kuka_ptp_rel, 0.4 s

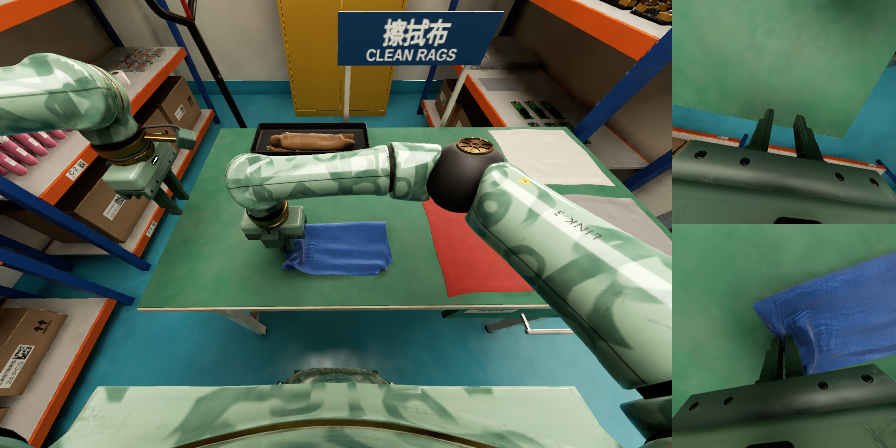R joints 90 -9 -95 81 112 -106 124, 417 112 815, 0 -4 -100, 0 -100 4, 6. L joints 127 62 -121 113 125 -93 -14, 468 320 912, 0 0 -100, -100 -2 0, 29. Torso joints 242. Base. Head 0 56. Camera 178 0 1263, 56 0 -83, 0 -100 0

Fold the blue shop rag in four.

R: PTP_REL {A1 0.25, A2 0.93, A3 0.00, A4 1.33, A5 0.10, A6 0.06, A7 0.34}
R: GRIP(0.0)
L: PTP_REL {A1 0.04, A2 0.06, A3 0.00, A4 0.09, A5 -0.01, A6 -0.02, A7 0.04}
